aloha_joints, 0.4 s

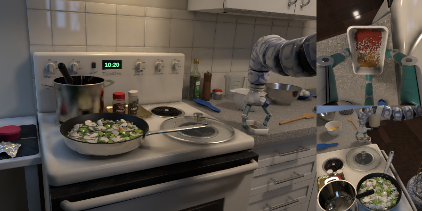R joints 101 9 -27 16 -47 -33 -79, 351 -789 20, 0 0 -100, 100 -2 0, 77, tips 0 -53 147, 39 23 146, -36 20 146. Torso joints 839. Camera 384 403 402, 31 -91 -28, -94 -33 5
[1.767, 0.157, -0.465, 0.279, -0.813, -0.581, -1.382, 0.54, 0.000, -0.053, 0.147, 0.039, 0.023, 0.146, -0.036, 0.020, 0.146, 0.839]

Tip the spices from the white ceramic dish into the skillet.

[1.711, 0.161, -0.477, 0.316, -0.855, -0.620, -1.430, 0.44, 0.000, -0.039, 0.146, 0.021, 0.012, 0.142, -0.020, 0.012, 0.142, 0.839]
